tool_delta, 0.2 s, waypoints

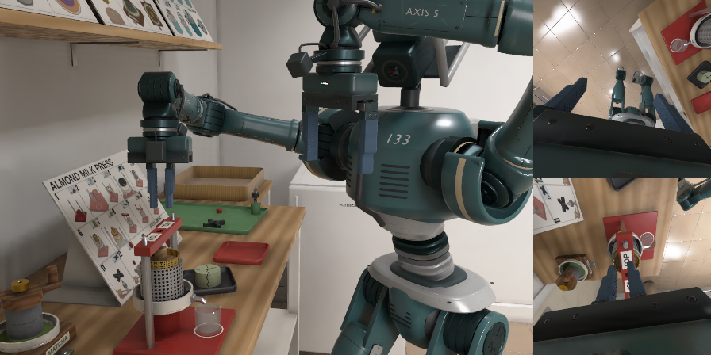R -197 245 911, 0 99 -13, 100 0 -3, 18. L 100 129 718, 0 100 0, -53 0 85, 110. Base. Camera 491, 0 21 98, 100 0 0

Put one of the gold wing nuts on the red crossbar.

R553496503498503489500 L500500500 B500500500
